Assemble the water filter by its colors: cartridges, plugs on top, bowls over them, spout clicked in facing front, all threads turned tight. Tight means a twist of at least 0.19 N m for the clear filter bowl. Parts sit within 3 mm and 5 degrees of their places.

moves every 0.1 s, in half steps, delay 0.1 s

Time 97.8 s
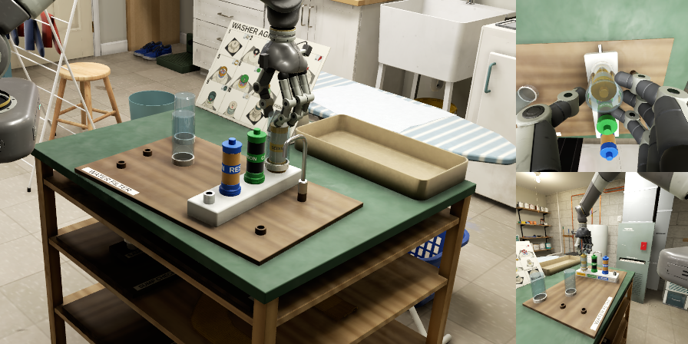C525 R519640642503600499554497416052t500465675i530527676m500540678r470527677e433531611

R506502499500612500500
R506502497500612500500
R504502497500614500500
R504502497498616500500
R504502497498618500500
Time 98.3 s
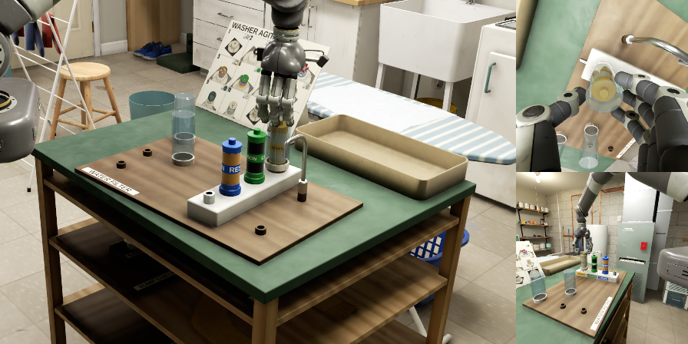C525 R520640642500600498451498413052t500465675i530527676m500540678r470527677e431538619

R503502496498618500500
R501502496500616500500
R499502496500608500500
R497502496500596500500
R498502498498572500500e488530528
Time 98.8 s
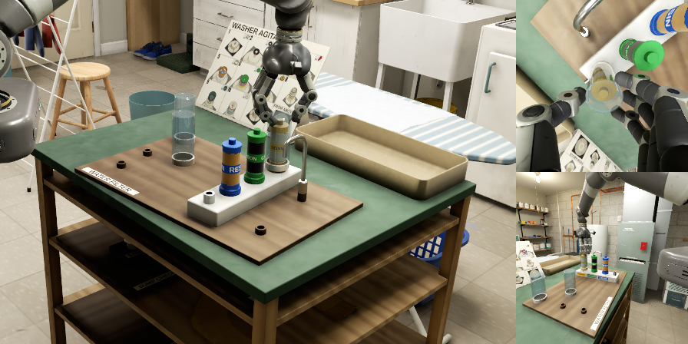C525 R521640641498600499400498502052t500465675i530527676m500540678r470527677e429544626

R498502498500548502500e485546538
R498500500500524502500
hold
hold
R498502500t500512498m500484497r500497499
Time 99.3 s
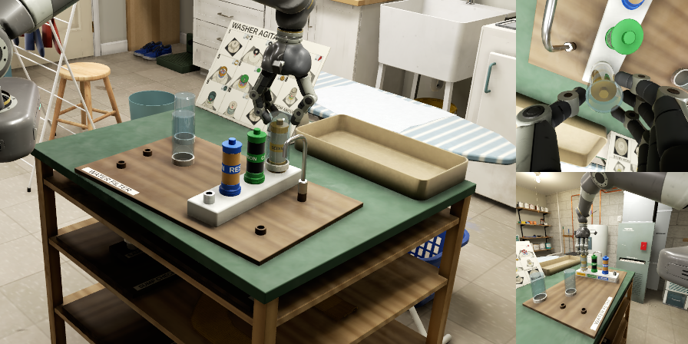C525 R521640641497600500406497533052t500465675i530527676m500540678r470527677e427550631

Rt500504499i500499500m500495499r500499500
Rt500499500i500501500m500501500r500501500
Rt500498500i500502500m500502500r500503500
Rt500497500i500504500m500503500r500504500
Rt500496500i500505500m500504500r500505500
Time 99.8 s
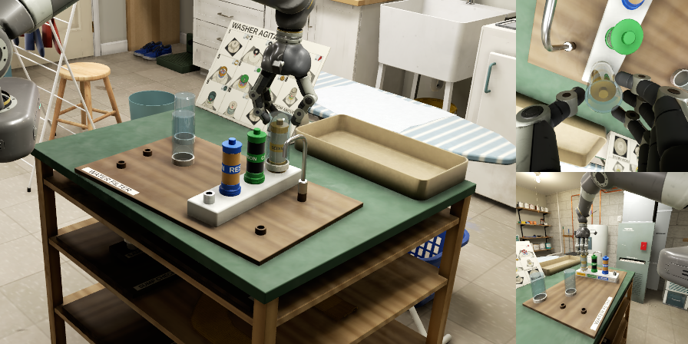C525 R521640641497600500405497532056t500462676i530528676m500542678r470528677e427550631

Rt500493500i500512501m500506500r500512501
Rt500493500i500511502m500503500r500511501
Rt500496500i500509502m500499500r500509501
Ri500505501m500496500
R500498500500498500500e497506504
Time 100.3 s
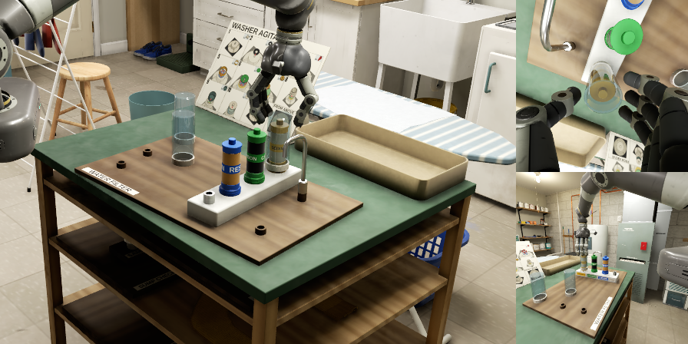C525 R521640641497600500405497532067t500456676i530541678m500546678r470541678e427550631

R500498500500488500500e495510507
R500500500500474500500r500501500e495510507
R500500500500452500500
R500500500500428500500
R500500500500406500500
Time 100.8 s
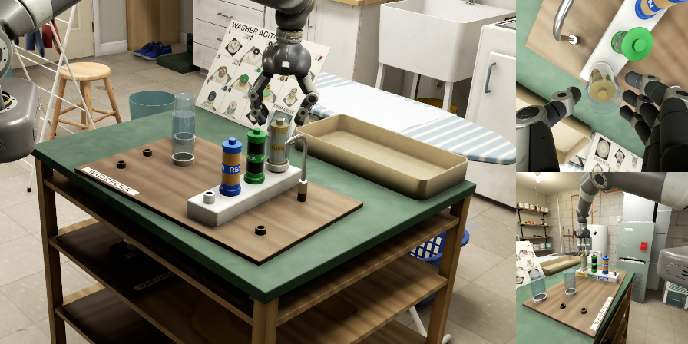C525 R521640641497600499400497496064t500456676i530542678m500543678r470542678e427550631

R500500500500394500500
R500498500500388500500
R500498500500386500500
R500498498500386500500
R498500500502388500500
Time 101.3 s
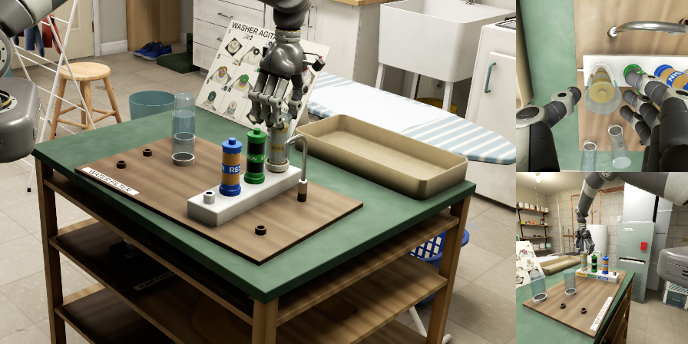C525 R521640641499600497446497416064t500456676i530542678m500543678r470542678e428543626

R498500500502388500500
R500500500500386500500e507476475
R500500498500386500500
R500500498500388500500
R500498498500390500500
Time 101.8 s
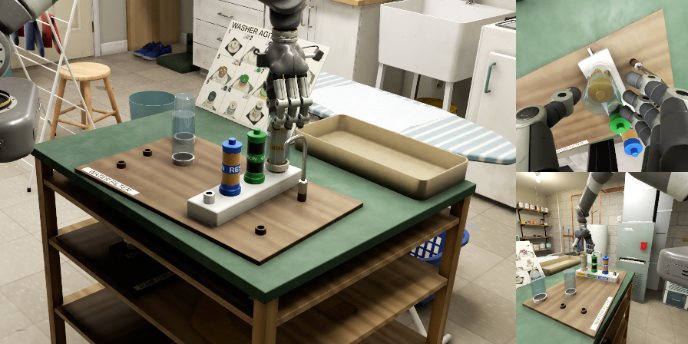C525 R521640641502600498549497413064t500456676i530542678m500543678r470542678e430535618

R500498500500392500500
R500500500500392500500
R500500498500392500500
R500500498500392500500
R500498500500392502500
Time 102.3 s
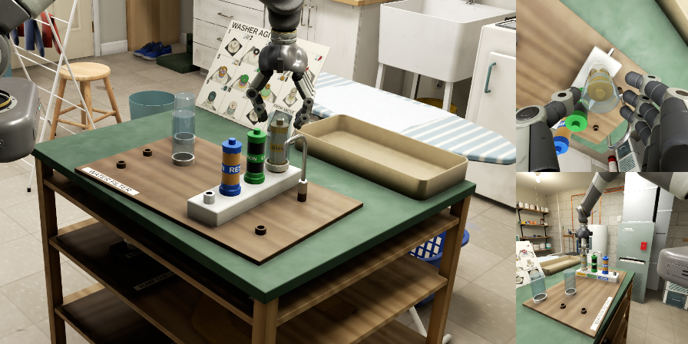C525 R521640641503600501600497498064t500456676i530542678m500543678r470542678e435530608

R500500500500394502500
R502500500500396500500
R500500498500396500500
R500498500500398500500
R500500500500398500500
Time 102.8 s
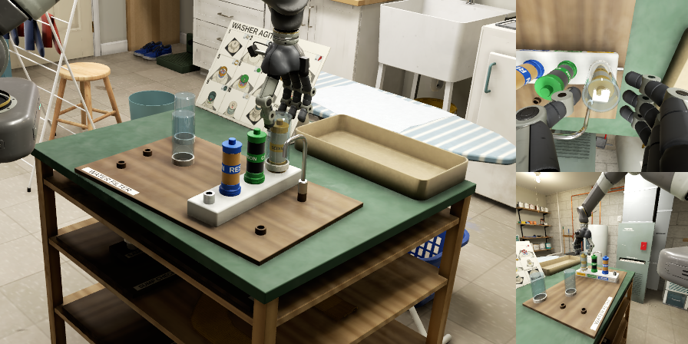C525 R521640641501600503555497584064t500456676i530542678m500543678r470542678e440529599

R500500500500396500500
R500500500500396502500e516510482
R500500500500398502500
R500502500500398500500
R500500500500394500500
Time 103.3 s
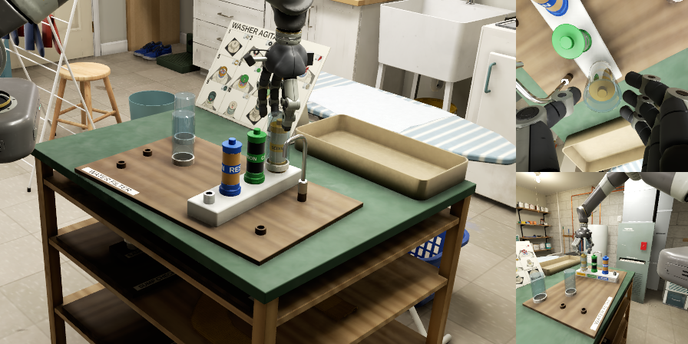C525 R521640641498600502452497588064t500456676i530542678m500543678r470542678e446531591

R500498500500396500500
R502500500500408500500
R500502500500426500500t500503500i500497500m500496500r500497500
R498500500500448500500t500511500i500489500m500489500r500489500
R500498500500468500500t500504500i500498500m500498500r500498500
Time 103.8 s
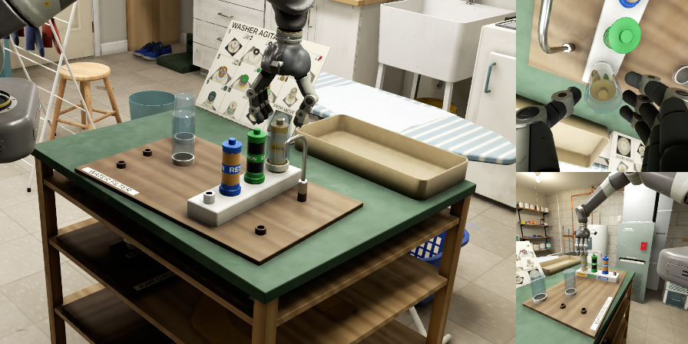C525 R521640641497600500404497528059t500458676i530539678m500540679r470539678e449533588

R500500500500486500500t500508498i500497499m500496498r500497499
Rt500512497i500496499m500493498r500497499
Rt500516496i500493499m500490498r500494499
Rt500514497i500494499
R500498498500514500500t500517496i500492499m500484498r500492499
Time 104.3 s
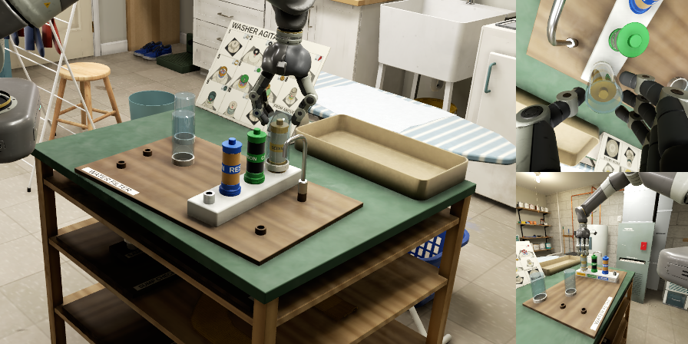C525 R521640641497600499403497522053t500464675i530532677m500540678r470532677e449533587

R502498498500534500500t500517496i500493499m500483497r500492499
R500498498500562500500i500494499m500481497
R497500496500586500500t500517495i500494499m500479496r500495499
R498500498500598500500t500518495r500496499
R498500498500604500500i500495499m500479496
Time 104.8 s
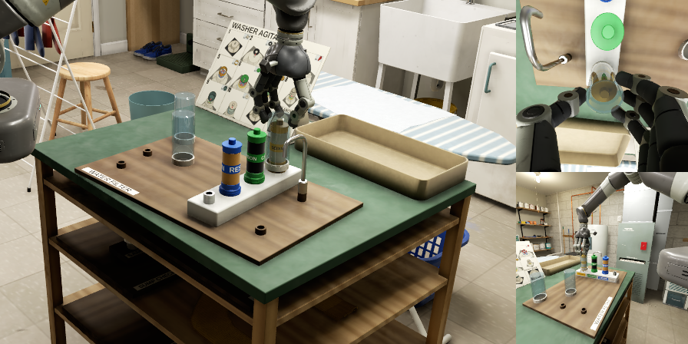C525 R521640641497600501427497569052t500466675i530528677m500541678r470527677e448532589

R498500498500606500500
R498500500500606498500
R498500500498606500500
R498500502500606500500
R498500502500606500500
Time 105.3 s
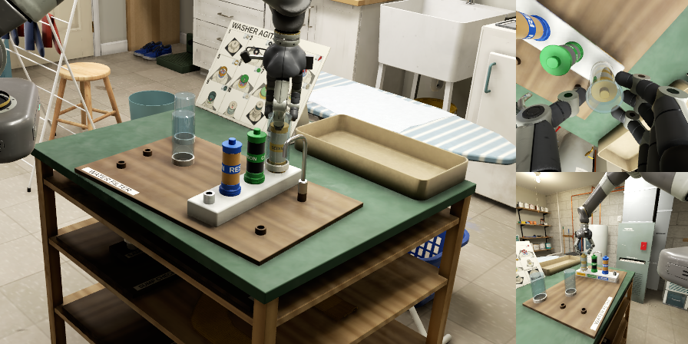C525 R520640640499600503529497596052t500465675i530527677m500540678r470527676e442529595

R498500502500606500500
R501500504498606500500
R501500504498606500500
R501500504500604498500
R503500504500604498500
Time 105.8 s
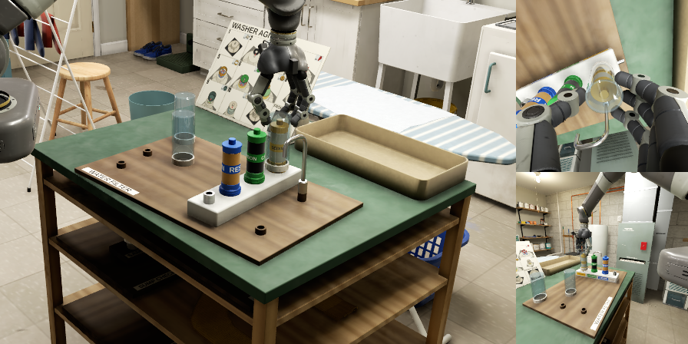C525 R519641641502600502594498535052t500465675i530527677m500540678r470526676e438528602

R503500504500606500500
R504500503500608500500
R504500503500610500500
R504500501498610500500
R506500501498610500500
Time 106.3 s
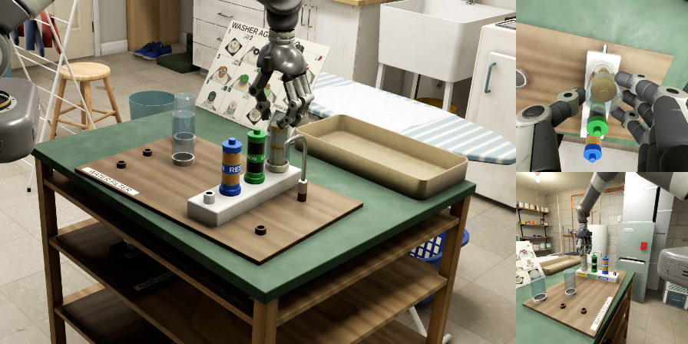C525 R519641642503600500578498438052t500465675i530527677m500540679r470526676e433531611

R506500501500612500500
R506500499500612498500
R506500499500612500500
R506500499500614500500
R506500497498616500500
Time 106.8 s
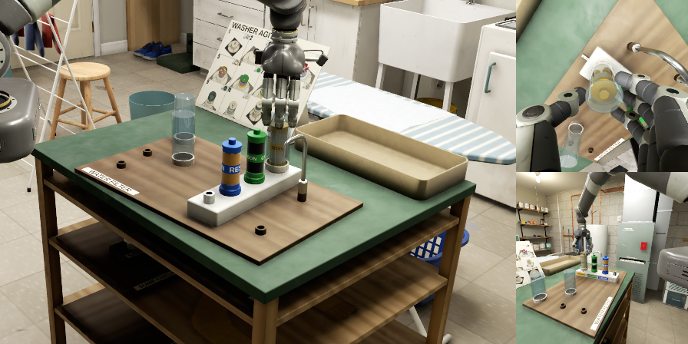C525 R520641642500600497473498404052t500465675i530527677m500540679r470527676e430539622

R506500497498616500500
R505500495500616500500
R503500496500616500500
R501500496500614500500e489534528
R499500496500606500500
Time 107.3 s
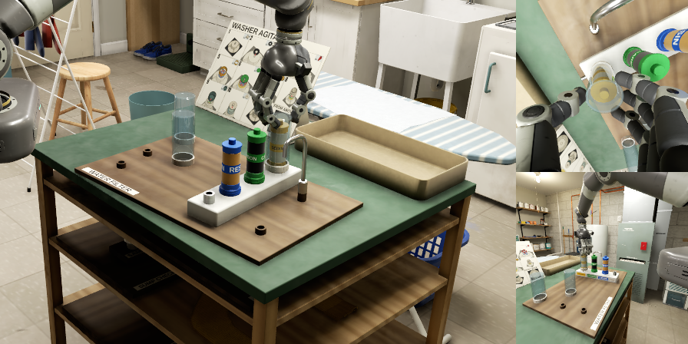C525 R521641642497600499402497481052t500465675i530527677m500540679r470527676e428548629

R497500496500588500500
R497500496500562500500e491528521
R498500498500538500500e491530521
hold
hold
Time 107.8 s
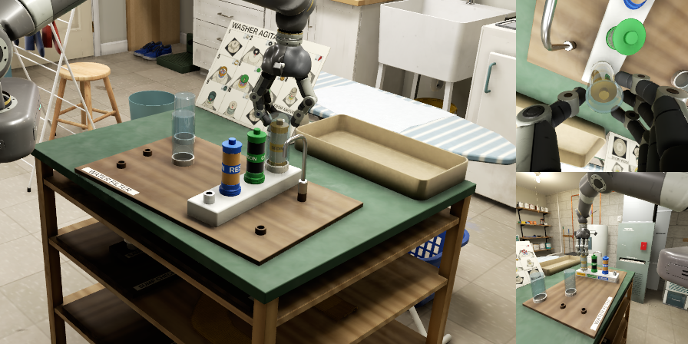C525 R521641641497600500405497532052t500465675i530527677m500540679r470527676e426554634

R498498500500500500500t500515496i500496499m500484497r500498500
Rt500506499i500499500m500494500r500499500
Rt500499500i500501500m500501500r500501500
Rt500498500i500502500m500502500r500502500
Rt500497500i500504500m500503500r500504500
R500500500t500497500i500505500m500504500r500505500
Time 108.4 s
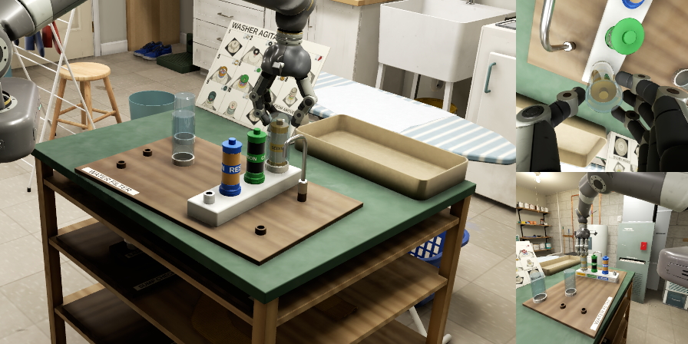C525 R521641641497600500405497533056t500463676i530528677m500542679r470528677e426554634

Rt500492500i500512501m500506500r500512501
Ri500511501m500502499r500511501
Rt500495500m500498499r500509501
Ri500504500m500496499
R500500498500498500500i500502500
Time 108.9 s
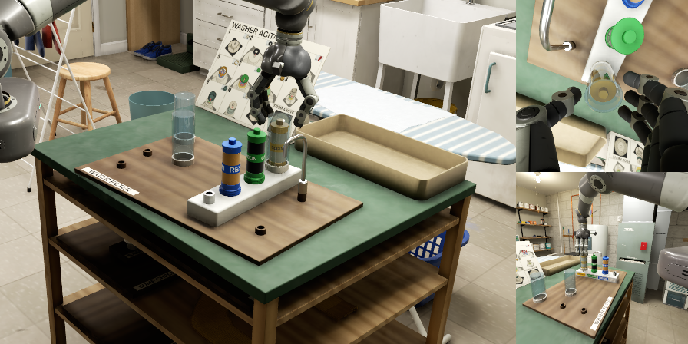C525 R521641641497600500405497532067t500456676i530540678m500545678r470540678e426554634

R500500498500488500500
R500500500500476500500r500501500
R500500500500454500500
R500500500500430500500
R500498500500408500500
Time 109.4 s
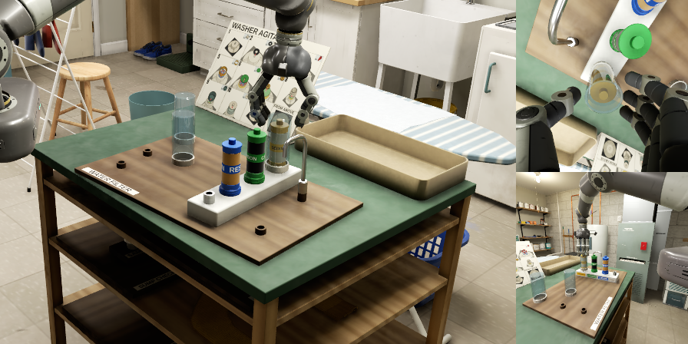C525 R521641641497600499401497513064t500455676i530542678m500543678r470542678e426553633

R498498500500394500500
R500498500500388500500
R500500500500388500500
R500500500500386500500
R498498500500386500500
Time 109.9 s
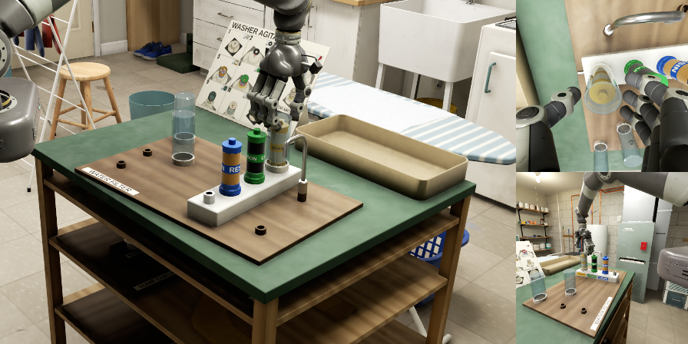C525 R521641641499600497435497424064t500455676i530542678m500543678r470542678e428544627

R498498500500388500500
R500500500500388500500e507474473
R500500498500386500500
R500500498500386500500
R500498498500390500500
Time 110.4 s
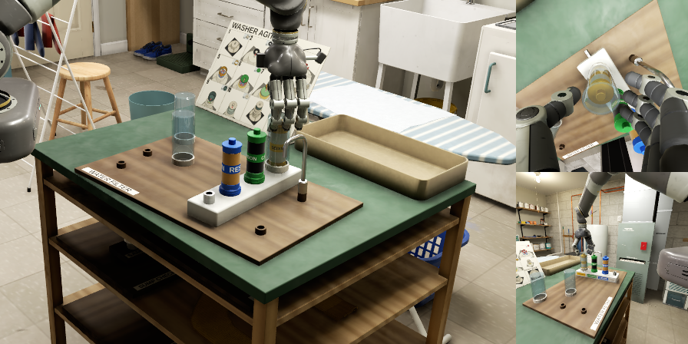C525 R521641641503600498547497412064t500455676i530542678m500543678r470542678e431535617

R500498500500392500500
R500500500500392502500
R500500498500392502500
R500500498500392500500
R500498498502392500500
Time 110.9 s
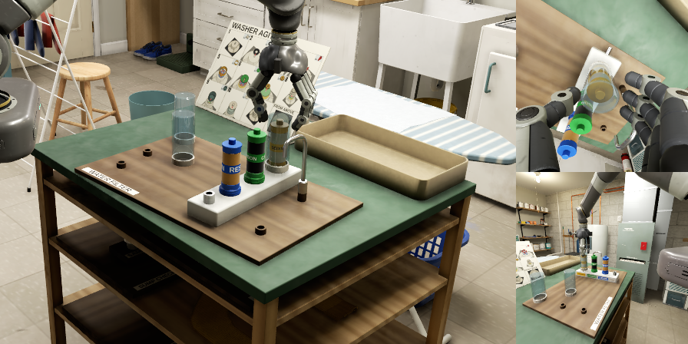C525 R521641641503600500599497486064t500455676i530542678m500543678r470542678e435531609

R500498500500392500500e518496469
R502500500500394500500
R500500500500394502500
R500500498500394502500
R500500498500398500500
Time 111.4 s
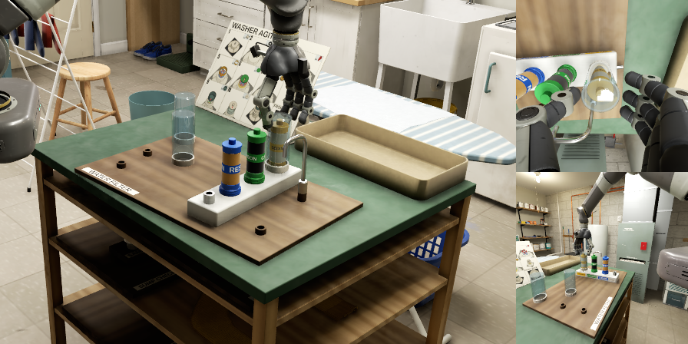C525 R521641641501600503563497578064t500455676i530542678m500543678r470542678e440529600

R500500500500398500500
R500500502500396500500
R502500500500396500500
R502500498500398500500
R500500500500396500500e515508488
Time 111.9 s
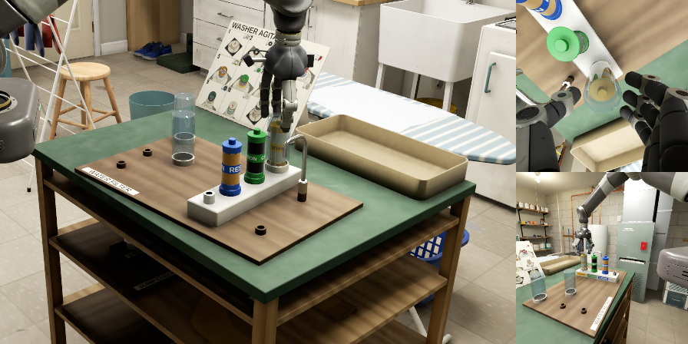C525 R521641641498600502469497595064t500455676i530542678m500543678r470542678e445531592

R500500502500396500500
R500500502500408500500
R500502500500426500500t500503500i500497500m500497500r500497500
R500500498500448500500t500511500i500490500m500489500r500489500
R498498500500468500500t500504500i500498500m500498500r500498500
